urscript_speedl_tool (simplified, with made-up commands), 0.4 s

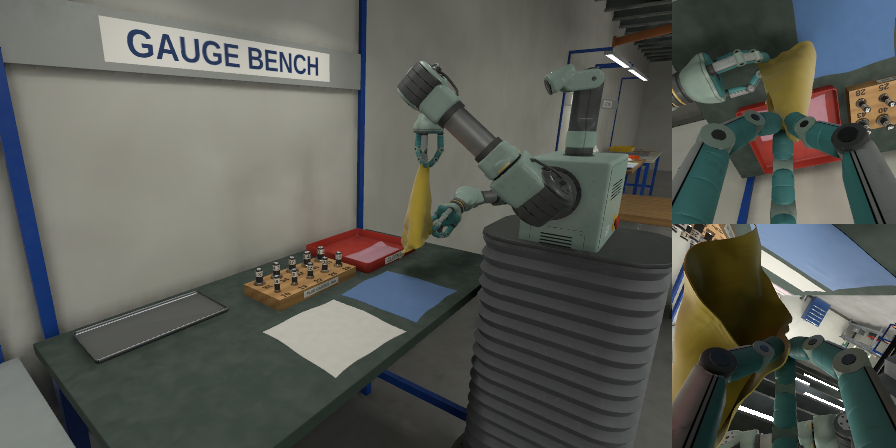R 323 365 1266, -63 30 -71, 75 0 -66, 4, tips 0 -8 147, 8 6 147, -8 6 147. L 282 139 1246, 0 100 0, -45 0 -89, 4, tips 0 9 147, 9 -6 147, -8 -6 147. Base. Camera 1372, 0 26 97, 100 0 0

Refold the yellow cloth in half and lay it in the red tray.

right: speedl(in_tool([0.009, 0.009, -0.063, 0.00, 0.28, 0.00]), a=5)
right: rq_move(254)
right: set_thumb([0.000, 0.000, 0.000])
right: set_index([0.000, 0.000, 0.000])
right: set_middle([0.000, 0.000, 0.000])
left: speedl(in_tool([0.013, 0.003, 0.019, 0.00, 0.00, -0.02]), a=5)
left: rq_move(252)
left: set_thumb([0.000, 0.000, 0.000])
left: set_index([0.000, 0.000, 0.000])
left: set_middle([0.000, 0.000, 0.000])
set_base([0.000, 0.000, 0.000])
